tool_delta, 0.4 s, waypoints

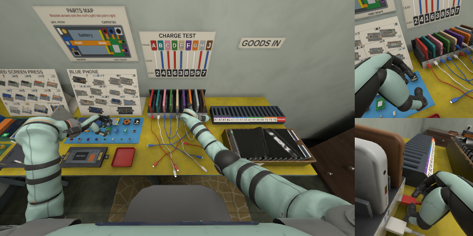R 171 620 486, 9 82 56, 99 -2 -13, 4, tips 11 27 90, 15 51 93, 5 38 52. L -285 429 281, 57 82 3, 5 1 -100, 14, tips 14 -21 91, 14 -58 91, 6 -37 62. Base. Head 0 49. Camera 1442, 0 78 62, 100 0 0

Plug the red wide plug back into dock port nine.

R505498504499500501496t507525482i507474478m500500500 L499498501500500500501t500500500i500500500m500500500 B500500500
